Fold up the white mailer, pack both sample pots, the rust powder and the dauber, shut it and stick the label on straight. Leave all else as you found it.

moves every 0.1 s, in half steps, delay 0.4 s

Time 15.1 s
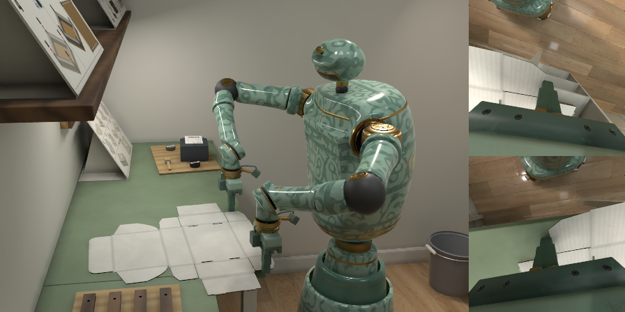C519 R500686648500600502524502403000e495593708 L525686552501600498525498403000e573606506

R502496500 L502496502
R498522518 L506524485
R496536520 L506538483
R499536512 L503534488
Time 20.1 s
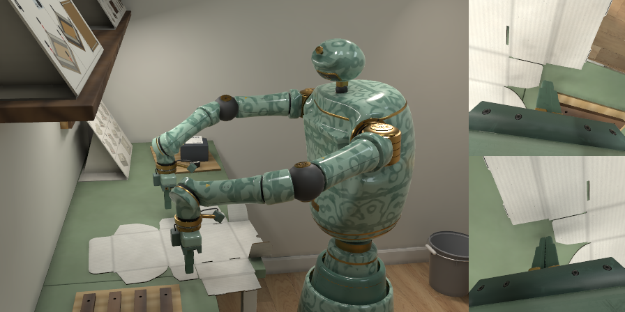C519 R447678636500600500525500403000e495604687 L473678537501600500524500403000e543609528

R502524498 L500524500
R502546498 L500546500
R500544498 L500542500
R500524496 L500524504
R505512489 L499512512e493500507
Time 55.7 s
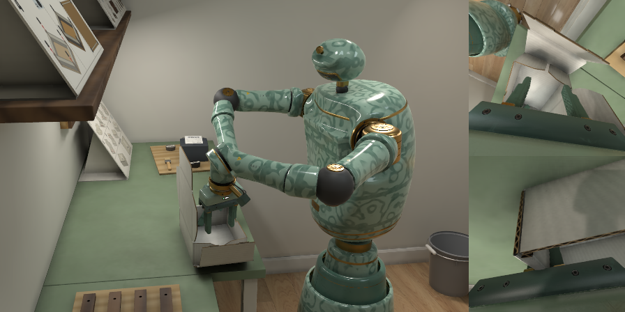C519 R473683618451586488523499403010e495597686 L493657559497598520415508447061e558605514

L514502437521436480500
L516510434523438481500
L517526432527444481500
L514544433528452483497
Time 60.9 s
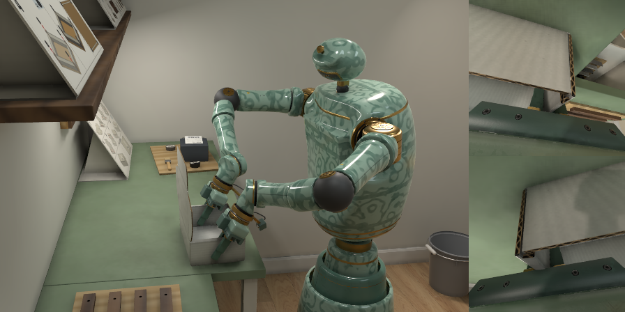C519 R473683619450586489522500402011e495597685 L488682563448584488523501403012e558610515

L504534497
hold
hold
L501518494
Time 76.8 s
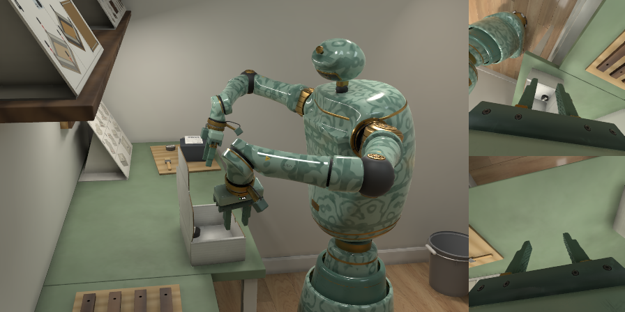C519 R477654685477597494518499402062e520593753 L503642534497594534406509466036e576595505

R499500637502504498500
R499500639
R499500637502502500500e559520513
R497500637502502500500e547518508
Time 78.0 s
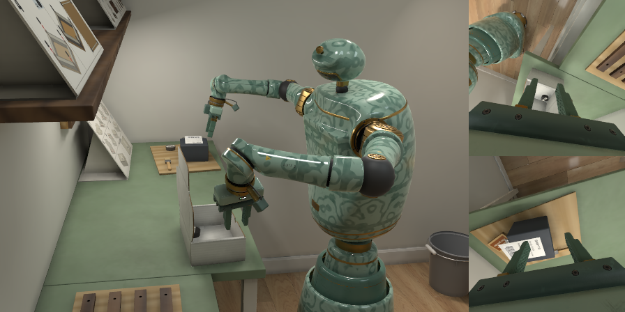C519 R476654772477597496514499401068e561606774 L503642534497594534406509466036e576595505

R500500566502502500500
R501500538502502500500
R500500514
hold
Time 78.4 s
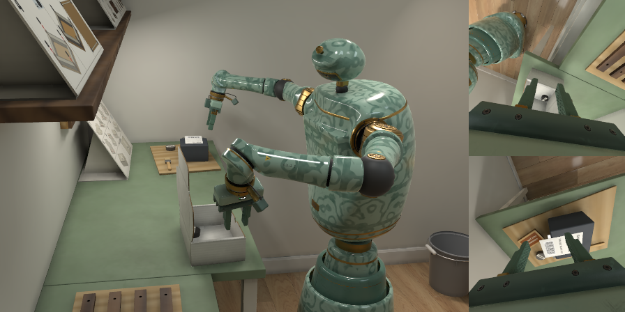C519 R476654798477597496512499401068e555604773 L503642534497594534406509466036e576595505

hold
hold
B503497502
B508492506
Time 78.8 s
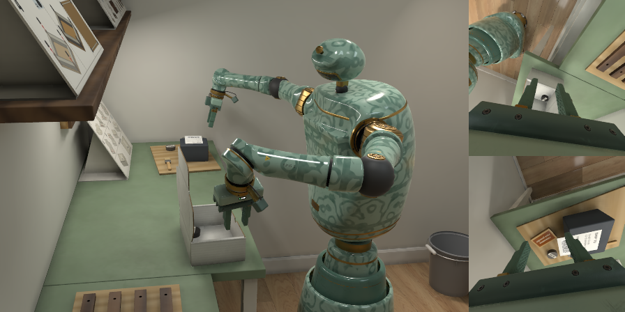C519 R476654807477597497511499401068e550603771 L503642534497594534406509466036e576595505

B514486511
B518481514
B522477517
B524475519
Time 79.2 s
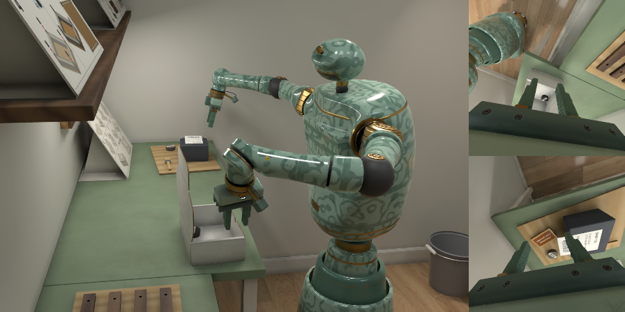C519 R475654807476597497511500401068e550603772 L503642534497594534407509466036e576595506

B525475519
B524476518
B522477517
B518481515
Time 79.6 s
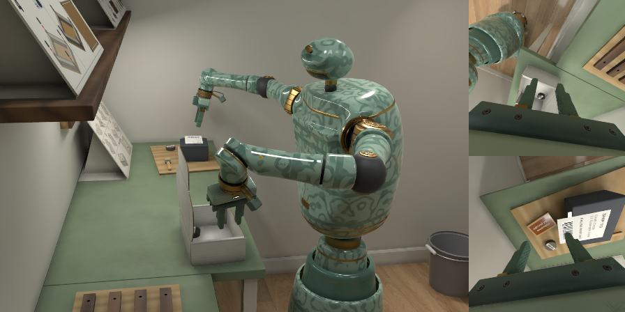C519 R459654808477597496515500401068e535603775 L498642536495594534408509462036e572595510

B514486511
B508491506
hold
hold
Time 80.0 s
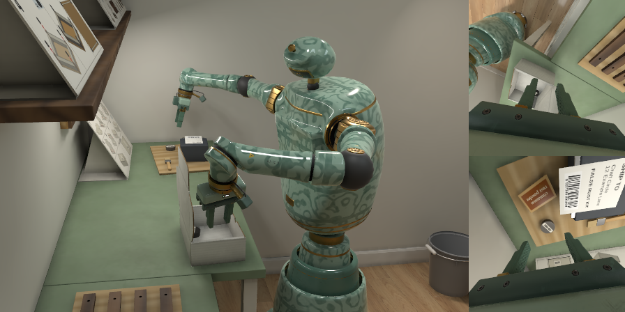C519 R437654806477597495521500402068e515603778 L491642537494594534410509457036e567595516

hold
hold
L500500500
hold
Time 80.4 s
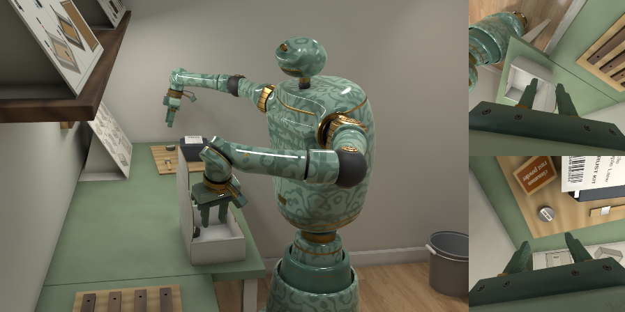C519 R429655806477597495523500403068e508603779 L489642538493594534411510455036e565595518

hold
hold
R504528499
R506558497
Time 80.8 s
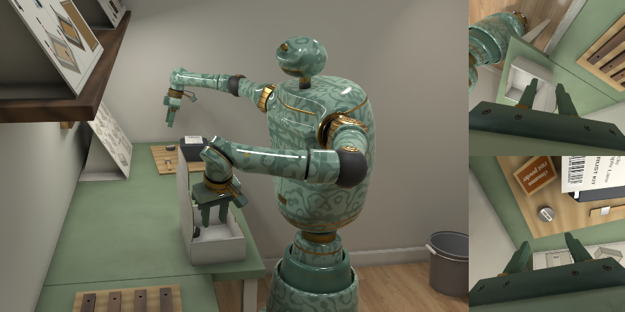C519 R429654806477597495523500403068e508603779 L489642538493594534411509455036e565595518

R509580495500502498500
R509586495
R506580497
R504568499
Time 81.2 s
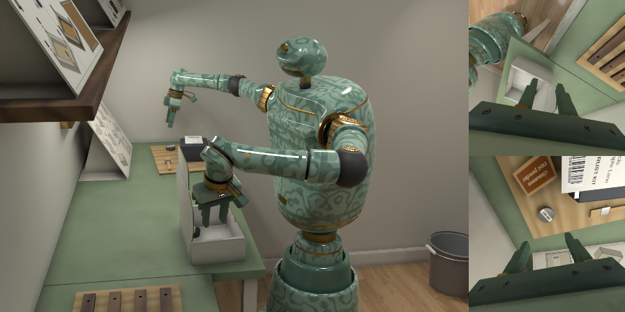C519 R429657806477597495523500403068e508603779 L489642538493594534411509455036e565595518

R504550500
R502534500
R502518500
hold
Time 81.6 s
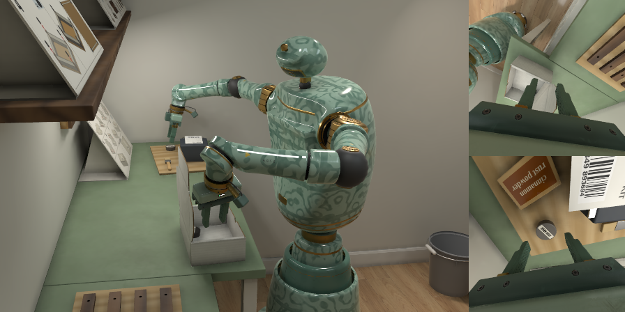C519 R431674805478597495522500402068e507604779 L489642538493594534411509455036e565595518

hold
R500498500500500500488
hold
hold
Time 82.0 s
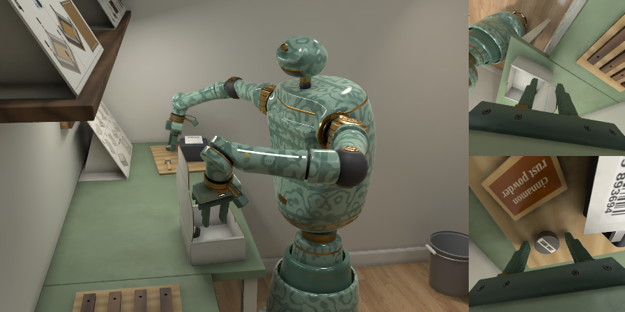C519 R431683805478597495522500402068e504605777 L489642538493594534411509455036e565595518

hold
R502498500500500500460
R500498500500500500460
R500498500500500500490
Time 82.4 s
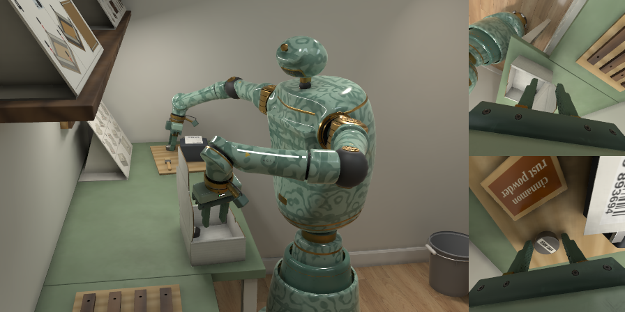C519 R431683805478597495522500402056e504605777 L489642538493594534411509455036e565595518

R502500500500500500490
R502500500500500500490
hold
R500498500
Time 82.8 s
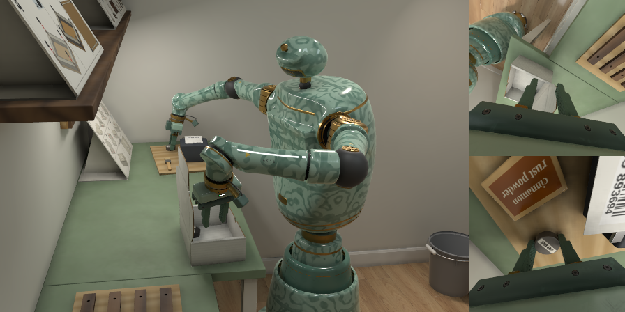C519 R431683805478597495522500402044e504605777 L489642538493594534411509455036e565595518

hold
hold
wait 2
R500478500
R500452498
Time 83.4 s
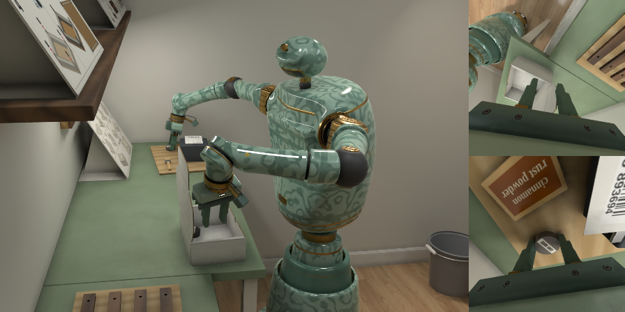C519 R431683805478597495522500402044e504605777 L489642538493594534411509455036e565595518

R502424496
R503404488
R511398461
R521406430
R529438401
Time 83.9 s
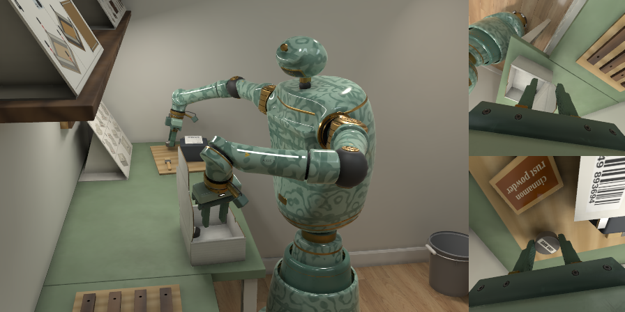C519 R431676804478597495522500402044e507604778 L489642538493594534411509455036e565595518

R533474377e543508513
R537496368e533510508
R537502366e520506504
R537502366e506498499
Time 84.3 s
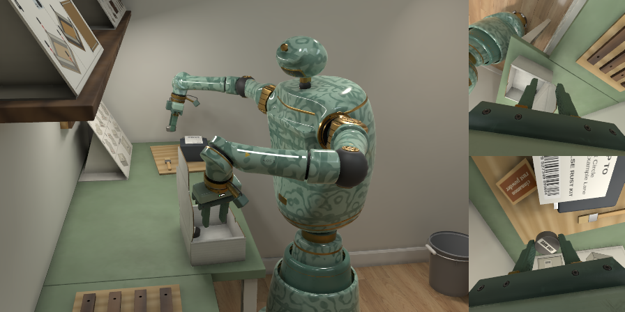C519 R434656794477597496522501402044e516604782 L489642538493594534411509455036e565595518

R539502366e494494499
R539502364e480492496
R537502364e467490492
R537502364e451490488
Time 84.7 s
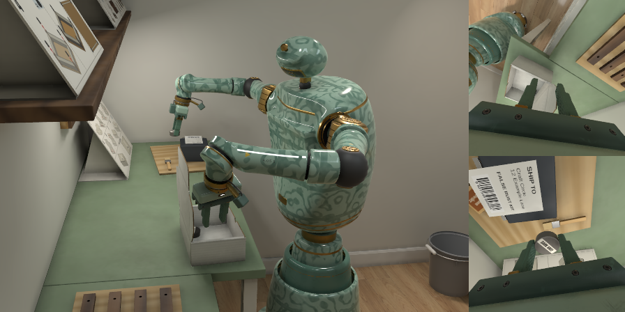C519 R441654766478597496521501402044e524606784 L489642538493594534411509455036e565595518

R537502366
R535502365
R531502363
R525502362
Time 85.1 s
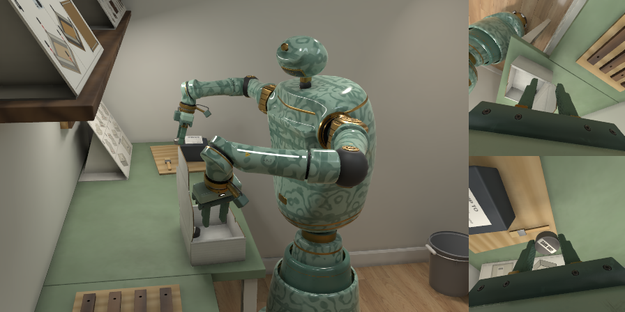C519 R448654737477597496521501402044e520604783 L489642538493594534411509455036e565595518

R521502362496498498500
R527500362e389476404
R539500364
R551500369
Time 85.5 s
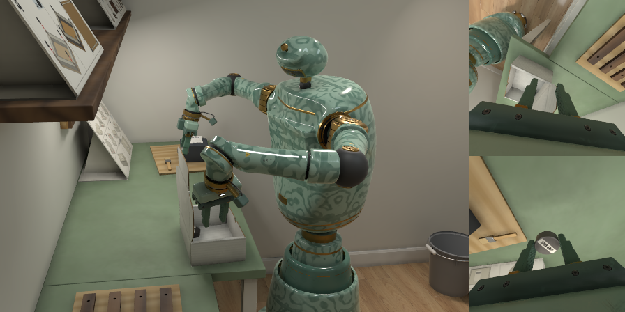C519 R454654708477597496521501402044e502601776 L489642538493594534411509455036e565595518

R558502372
R556502372
R552502371
R547504369
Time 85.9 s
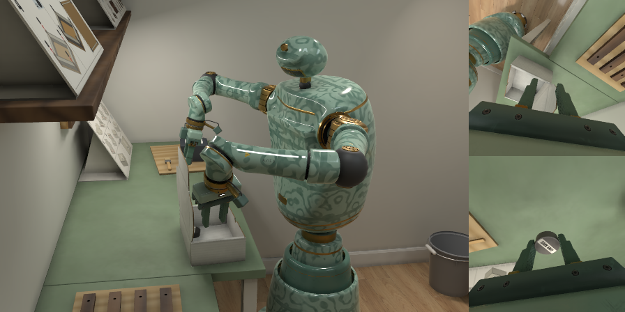C519 R460654679477597496522501402044e478596757 L489642538493594534411509455036e565595518

R543510368498500498500
R538516370
R536520371
R533520379e517524379
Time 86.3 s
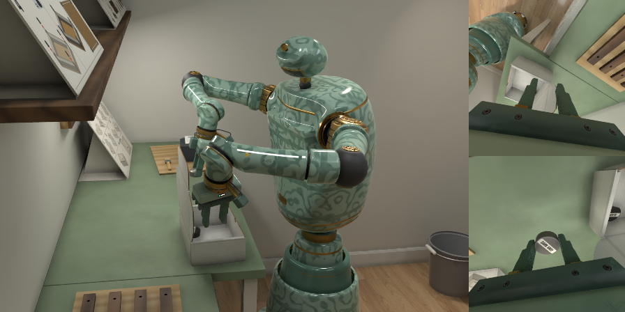C519 R470654651477597496522501402044e464591726 L489642538493594534411509455036e565595518

R530520393
R523518414
R518512436
R512508465
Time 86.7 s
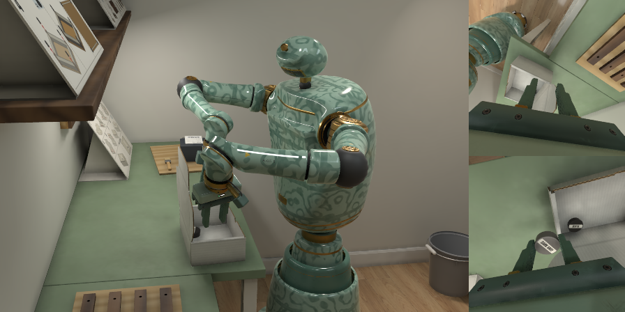C519 R477658623477597496522501402044e462590694 L489642538493594534411509455036e565595518

hold
hold
R502500500
R502504498500500498500
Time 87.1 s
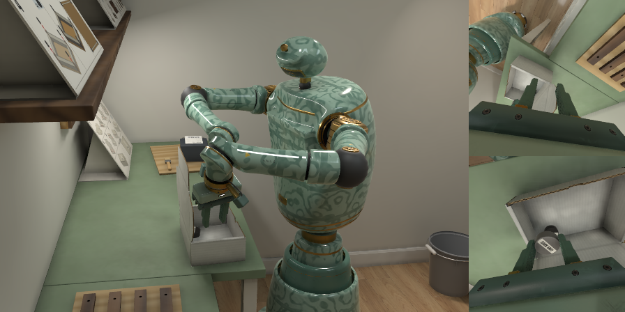C519 R481661606477597496522501402044e467594676 L489642538493594534411509455036e565595518

R502522500
R502542500
R502560500
R504570500
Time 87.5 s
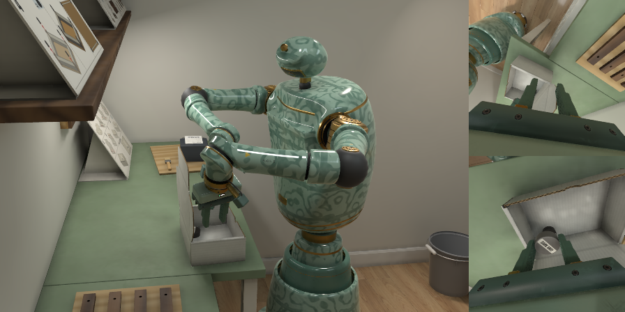C519 R481661606478597495522500402044e468594675 L489642538493594534411509455036e565595518

R502566500
R502554500
R502540502
R502526500
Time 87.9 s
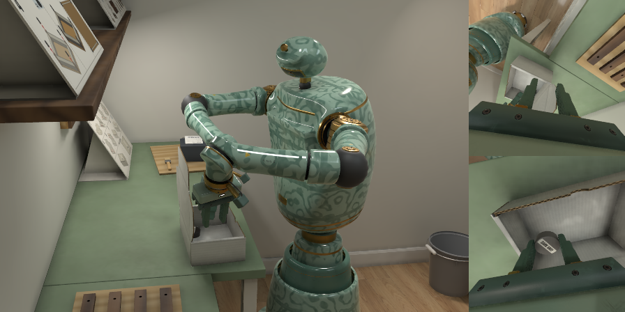C519 R481672606478598495522500402044e468600674 L489642538493594534411509455036e565595518

R500512500
R500504500500500500512
hold
hold
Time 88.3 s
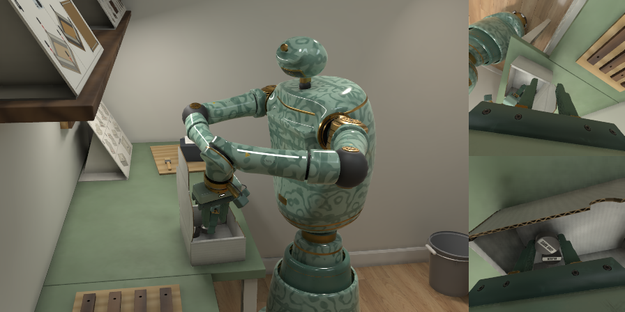C519 R482683606478598495522500402044e469609673 L489642538493594534411509455036e565595518

R502498502
hold
hold
hold
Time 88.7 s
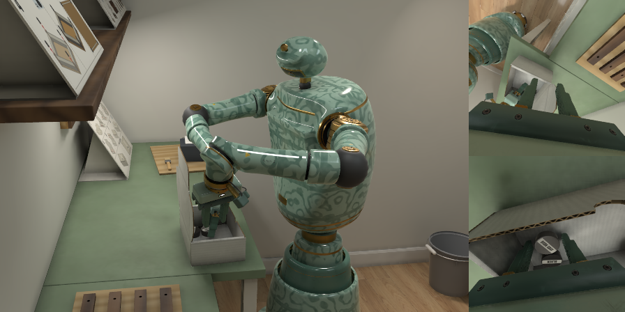C519 R482684606478597495522500402056e469610673 L489642538493594534411509455036e565595518

R500466500
R500430502
R499400508500498500500e490438517
R497388522500494500500
R493402560502484500500
R488430599504474500503
